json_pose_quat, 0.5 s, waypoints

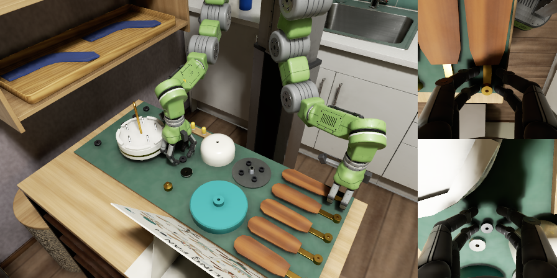R 484 108 25, 0 1 -100, -100 -6 0, 31, tips 18 -23 147, 18 24 147, -18 23 146, -18 -24 147. L 199 543 24, 0 0 -100, -95 -31 0, 28, tips 18 22 146, 18 -22 146, -18 -22 146, -18 22 146. Base. Camera 812 760 786, -41 -59 -69, -81 59 -3
{"right": {"position": [0.484, 0.108, 0.025], "rotation": [0.001, -0.728, 0.686, 0.004], "gripper": 0.031, "thumb": [0.018, -0.023, 0.147], "index": [0.018, 0.024, 0.147], "middle": [-0.018, 0.023, 0.146], "ring": [-0.018, -0.024, 0.147]}, "left": {"position": [0.199, 0.543, 0.024], "rotation": [0.000, 0.810, -0.586, -0.003], "gripper": 0.028, "thumb": [0.018, 0.022, 0.146], "index": [0.018, -0.022, 0.146], "middle": [-0.018, -0.022, 0.146], "ring": [-0.018, 0.022, 0.146]}, "base": [0.000, 0.000, 0.000]}

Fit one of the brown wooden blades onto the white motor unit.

{"right": {"position": [0.485, 0.108, 0.026], "thumb": [0.018, -0.024, 0.146], "index": [0.018, 0.024, 0.146], "middle": [-0.018, 0.023, 0.147], "ring": [-0.018, -0.023, 0.147]}, "left": {"position": [0.199, 0.543, 0.027], "rotation": [0.000, 0.810, -0.587, 0.000], "gripper": 0.026, "thumb": [0.018, 0.020, 0.146], "index": [0.018, -0.021, 0.146], "middle": [-0.018, -0.021, 0.146], "ring": [-0.018, 0.020, 0.146]}, "base": [0.000, 0.000, -0.001]}
